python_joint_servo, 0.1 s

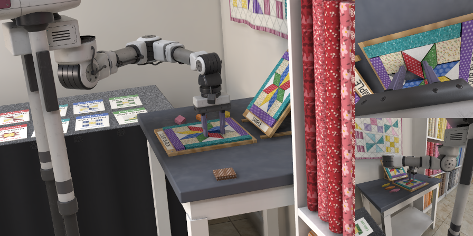R joints -38 91 92 122 91 88 16, 617 -162 31, 1 1 -100, -98 18 -1, 46. Torso joints 583. Base. Camera -121 -1822 619, 33 90 -28, 92 -37 -9
arm.servo_j([-0.656, 1.590, 1.606, 2.134, 1.581, 1.535, 0.273])
arm.gripper.move(0.046)
torso.move(0.583)
base.move(0.000, 0.000, 0.000)

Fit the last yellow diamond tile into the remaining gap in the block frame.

arm.servo_j([-0.665, 1.607, 1.577, 2.131, 1.551, 1.551, 0.285])
arm.gripper.move(0.052)
